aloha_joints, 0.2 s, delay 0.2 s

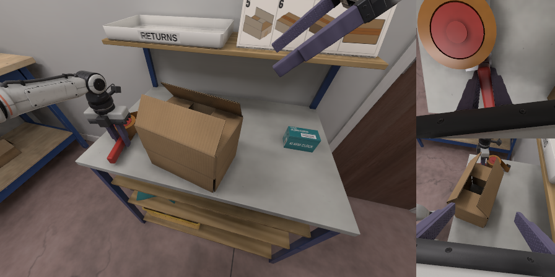R joints 104 45 -68 82 -60 87 -31, 515 -128 1180, 14 66 -74, 98 -21 0, 128. L joints 91 42 -107 60 99 -76 18, 575 372 816, -1 0 -100, 2 -100 0, 22. Torso joints 325. Base. Head 3 46. Camera 151 4 1295, 70 4 -72, 5 -100 0
[1.581, 0.740, -1.872, 1.050, 1.729, -1.327, 0.309, 0.17, 1.807, 0.786, -1.192, 1.432, -1.040, 1.512, -0.541, 1.00, 0.325, 0.000, 0.000, 0.000, 0.051, 0.798]

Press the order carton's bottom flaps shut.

[1.634, 0.745, -1.902, 1.067, 1.755, -1.349, 0.314, 0.00, 1.760, 0.728, -1.239, 1.420, -1.079, 1.422, -0.558, 1.00, 0.324, 0.000, 0.000, 0.000, 0.051, 0.798]
